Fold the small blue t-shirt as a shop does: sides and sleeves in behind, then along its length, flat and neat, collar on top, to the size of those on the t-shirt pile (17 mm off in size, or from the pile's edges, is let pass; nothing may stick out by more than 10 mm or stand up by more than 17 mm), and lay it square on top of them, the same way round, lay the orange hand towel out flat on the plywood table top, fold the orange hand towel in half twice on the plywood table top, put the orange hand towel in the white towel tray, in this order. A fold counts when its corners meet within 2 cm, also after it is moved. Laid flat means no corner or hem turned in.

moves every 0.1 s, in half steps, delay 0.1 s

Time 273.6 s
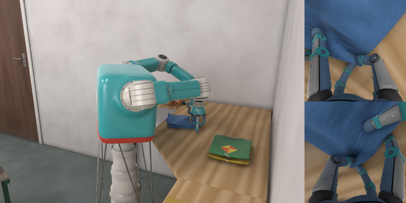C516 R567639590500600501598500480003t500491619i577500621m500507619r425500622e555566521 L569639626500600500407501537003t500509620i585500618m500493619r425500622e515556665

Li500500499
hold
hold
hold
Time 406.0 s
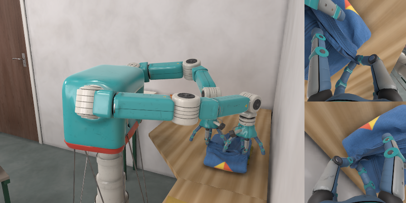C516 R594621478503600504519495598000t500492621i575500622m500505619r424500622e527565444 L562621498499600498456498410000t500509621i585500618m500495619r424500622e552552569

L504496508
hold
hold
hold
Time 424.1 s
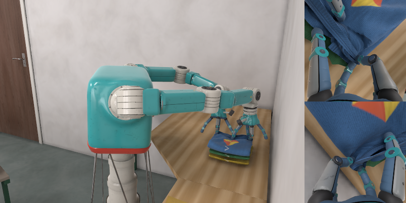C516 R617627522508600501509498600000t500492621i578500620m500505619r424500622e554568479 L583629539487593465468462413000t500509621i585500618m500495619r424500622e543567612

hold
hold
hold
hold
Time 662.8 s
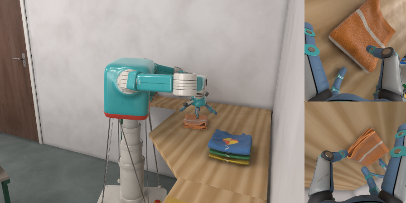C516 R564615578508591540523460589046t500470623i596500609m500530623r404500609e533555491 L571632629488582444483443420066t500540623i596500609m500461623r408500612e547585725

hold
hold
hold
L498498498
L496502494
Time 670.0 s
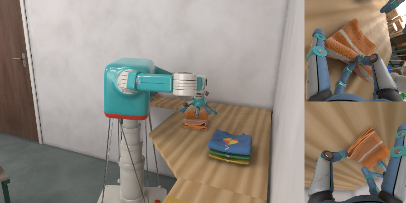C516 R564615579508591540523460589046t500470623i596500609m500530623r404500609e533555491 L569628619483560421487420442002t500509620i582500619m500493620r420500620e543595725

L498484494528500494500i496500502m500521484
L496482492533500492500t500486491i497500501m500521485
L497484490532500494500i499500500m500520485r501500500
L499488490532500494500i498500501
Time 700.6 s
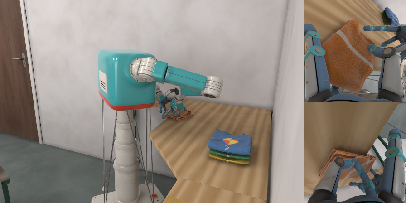C516 R536633627487587548454452574000t500496620i586500617m500503619r414500617e572569538 L535633652558549436529413459072t500542623i593500611m500457623r404500608e452599737

Ri498500501r503500502
hold
Rr502500501
R502498498r501500500
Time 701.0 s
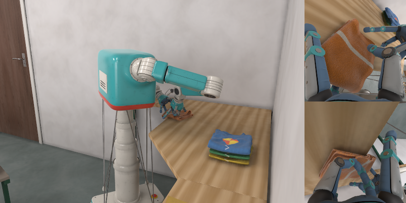C516 R536633627487587548454452574000t500496620i581500620m500503619r417500619e572569538 L535633652558549436529413459072t500542623i593500611m500457623r404500608e452599737

R504496494
R509494490r502500501
R511494491r504500502
R511496491
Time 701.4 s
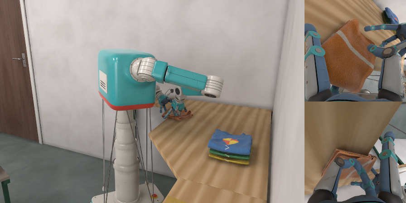C516 R538633626487587548454452574000t500496620i580500621m500503619r419500619e572568536 L535633652558549436529413459072t500542623i593500611m500457623r404500608e452599737

R511496491
R511498491r502500501
R511498491r502500501
R511498491m500474477
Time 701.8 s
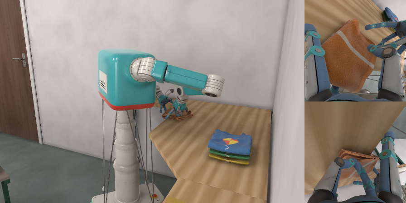C516 R540633624487587548454452574000t500496620i580500621m500503619r422500621e572566534 L535633652558549436529413459072t500542623i593500611m500457623r404500608e452599737

R510500493
R506500494t500499503i516500488m500503505r481500487
R504500496
Rt500501502m500501503
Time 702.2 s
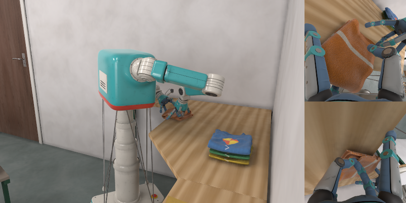C516 R542633623487587548454452574000t500495622i585500617m500505621r415500617e572565532 L535633652558549436529413459072t500542623i593500611m500457623r404500608e452599737

R500498498t500503498m500496498
Rt500515491i503500497m500480487r500500501
Rt500523482i499500501m500469473r504500503
Rt500526479i496500503m500466468r505500504
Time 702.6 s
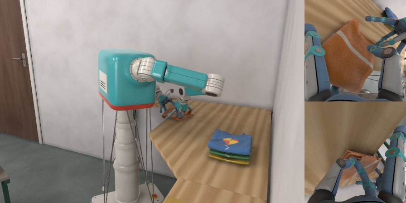C516 R542633622487587548454452574000t500496623i592500612m500504622r405500610e572565532 L535633652558549436529413459072t500542623i593500611m500457623r404500608e452599737

Ri496500503r505500504
R500494502498496498500t500520483i498500501m500472474r502500502
R500490504496492496500t500509492i503500497m500485489r498500498
R502484508492484492500t500493500i507500494m500505500r494500495
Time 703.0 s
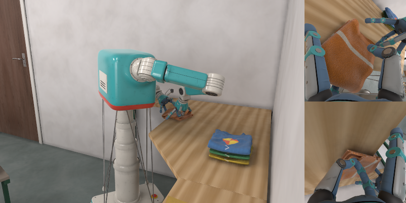C516 R542633623487587547452453574000t500497622i588500615m500504622r410500614e572565532 L535633652558549436529413459072t500542623i593500611m500457623r404500608e452599737

R501482510491478489500t500493501i508500494m500507502
R501482512491476487500t500488501m500513502
R499486510491478487500t500494501m500508502
R499490510491478487500t500493500m500509501
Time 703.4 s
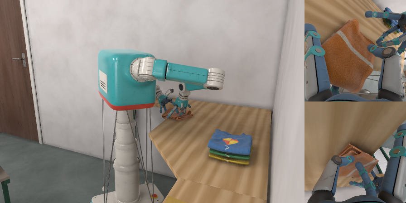C516 R543630625487591539437462568011t500487623i596500609m500511623r404500609e574559539 L535633652558549436529413459072t500542623i593500611m500457623r404500608e452599737

R501494510489476487500t500497500m500504500
R500496508489474487500t500496500m500505500
R500498508489474485500
R500500506489476485500t500497500m500503500
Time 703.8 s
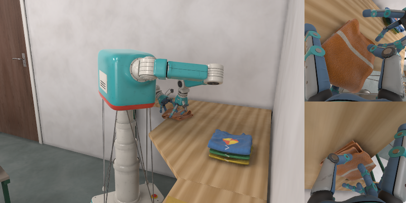C516 R543630627491595528421476556023t500482623i596500608m500518623r404500609e575554549 L535633652558549436529413459072t500542623i593500611m500457623r404500608e452599737

R498502506491478487500m500503500
R498504504492484492500m500502500
R500502502496490494500
R498504502498494496500
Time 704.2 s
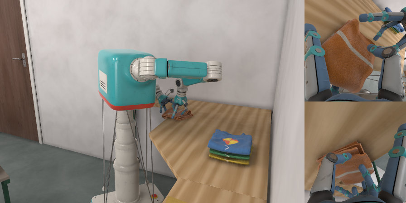C516 R543631627494597522413484547027t500480623i596500608m500520623r404500609e575553554 L535633652558549436529413459072t500542623i593500611m500457623r404500608e452599737

R498508502
R500512502
R500514502
R498514500
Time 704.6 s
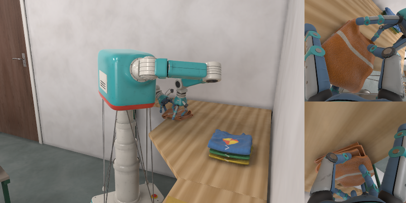C516 R543633628495598522412485546028t500480623i596500608m500521623r404500609e575554555 L535633652558549436529413459072t500542623i593500611m500457623r404500608e452599737

R498510500
R498504500
hold
hold
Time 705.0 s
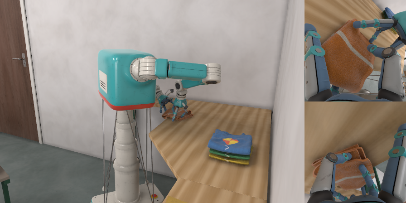C516 R543635628495597522412485546028t500480623i596500608m500521623r404500609e575556556 L535633652558549436529413459072t500542623i593500611m500457623r404500608e452599737

R500500498496500492500
R500502500493502486500m500499500
R500500500495502490500t500504498i499500501m500492497r501500501
Rt500510496i497500503m500484493r505500504
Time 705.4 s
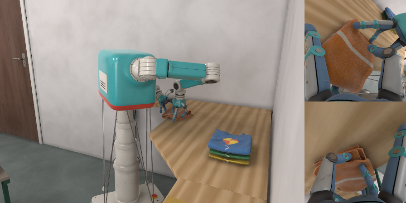C516 R543636628502598518412493547026t500480622i596500609m500519623r404500609e574555559 L535633652558549436529413459072t500542623i593500611m500457623r404500608e452599737

R502498496t500517492i495500504m500476486
R504498496t500520488i494500505m500472480r505500504
R504498496502500502500t500516490i495500504m500478484r505500504
R502498496502500504500t500514491i495500504m500482487r505500504
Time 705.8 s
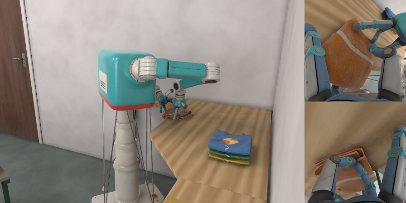C516 R544636628502598519412493547000t500492618i591500613m500504615r409500613e574555559 L535633652558549436529413459072t500542623i593500611m500457623r404500608e452599737

R502496496502498506500t500515490i495500504m500481485r506500504
R504496498504498506500t500516489i495500504m500480484r506500504
R504498498504500506500t500518488m500479483r506500504
R504498496504500506500t500517489m500480485r506500503
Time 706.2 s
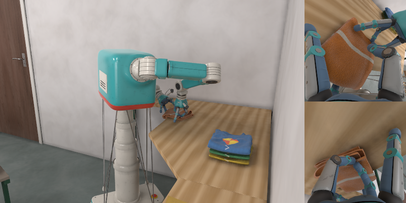C516 R545636627497598521412488546000t500492619i586500617m500503616r416500617e575555556 L535633652558549436529413459072t500542623i593500611m500457623r404500608e452599737

R502498498504500504500t500515491m500481488
R500498498502500502500t500514492m500483489r503500502
Rt500512493m500485491r504500502
Rt500511494m500488493
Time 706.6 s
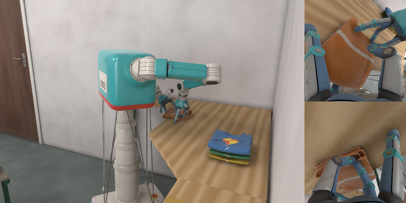C516 R546636627494597522412484546000t500492621i585500618m500503618r420500620e575556553 L535633652558549436529413459072t500542623i593500611m500457623r404500608e452599737

Rt500508495m500491495r502500501
Rt500506497m500494497r501500500
R498496500t500505498m500496498r501500500
R500494500t500503499i503500498m500498500r496500498
R502492498t500499500i508500494m500504502r488500493
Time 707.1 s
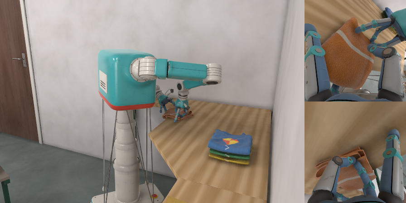C516 R546635627494597522412484546000t500492621i585500618m500504619r424500621e575555553 L535633652558549436529413459072t500542623i593500611m500457623r404500608e452599737

R502488496t500496501m500508503r485500491
R502484496t500493502m500511503r487500491 Li503500497
R500478494500502502500i503500497r489500492 Lt500495500i502500498m500507500r501500501
R499474490502506504500t500495501i503500497m500506501 L500496500498500502500t500497500i503500497m500503500r499500500
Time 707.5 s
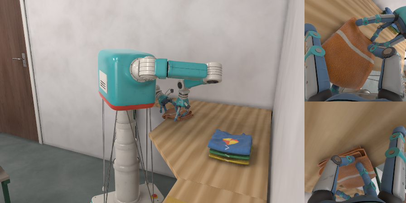C516 R546633626494597522413484546011t500488623i591500613m500512622r409500613e575554553 L535633652558549436529413459072t500542623i593500611m500457623r404500608e452599737

R497468486504514506500t500496500i503500497m500504500 L500496502496500504500t500498500
R495466486506520508500t500496500i503500498m500504500e502480470 L502494504496500504500t500492498i502500498m500511498r502500502
R493468484505522510500t500496500m500505500 L502494504498500504500t500497500i504500497m500503500r501500501
R493472484507524512500t500496500i503500497 L502494502498500504500t500496500m500504500
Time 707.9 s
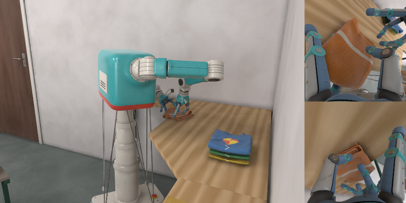C516 R546627623492596526419478555021t500482623i592500613m500517623r404500609e576551547 L536633653557549434531413462058t500536622i592500612m500465622r405500609e453597738

R495478482509524513500t500496500i504500496m500505500 L502494502m500503500
R495482482509524513500t500496500m500504500 Lt500491498i501500499m500513497r501500501
R495484484511524513500t500496500m500505500 L500494500t500498500i502500498m500502500r500500499
R497486484511524513500t500496500m500504500 L500494500t500497501m500503501
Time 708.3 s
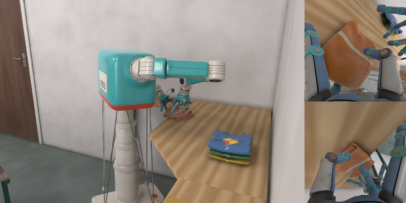C516 R544622619488593535435466568032t500477623i596500609m500523623r404500609e575550536 L536632653556550434532413462044t500530622i594500611m500472621r405500610e454596738

R499488482513524513500t500496500m500505500 L500492500t500499501m500499501
R497490482513522513500t500496500m500504500 Lt500494499i501500499m500509498r499500499
R497494484511520511500t500497500 L500494500t500497500i503500498m500502500r497500497
R499496490510514507500 Lt500493498i502500498m500509498r497500498
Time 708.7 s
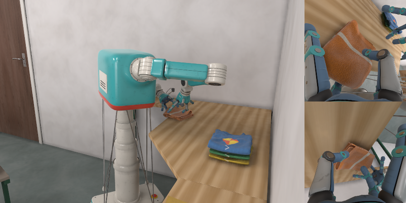C516 R544621616486588546451454574042t500473623i596500608m500527623r404500609e572552526 L536632653556550434532413462039t500527622i594500611m500475622r407500612e454595739

R498496494506508504500 Lt500486494i499500500m500519492r499500500
Lt500498500i501500499m500503500r497500497
R500498500 Lt500505503i502500498m500494503
Lr497500497
